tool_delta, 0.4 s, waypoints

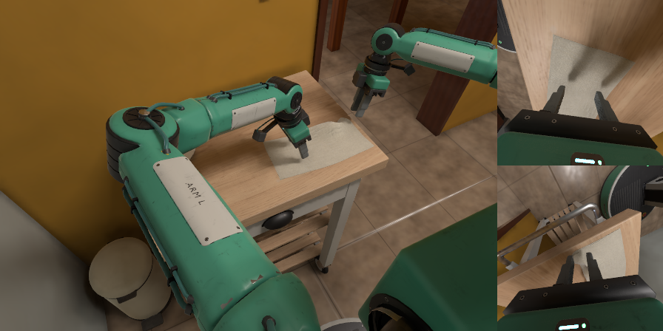R 278 691 736, -23 95 -22, 17 -18 -97, 25. L 93 702 615, 23 97 11, -41 0 91, 59. Camera 1620, -5 79 62, 100 6 0

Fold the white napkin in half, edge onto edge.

R518510490477477551514 L455503506500493500500
